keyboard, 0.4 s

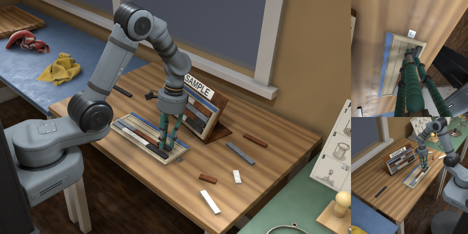R -24 826 1036, -12 98 -13, 30 -9 -95, 29. Base. Camera 875, 1 57 82, 100 -1 0

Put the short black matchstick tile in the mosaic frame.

> d6 f3 s4 e1 x10
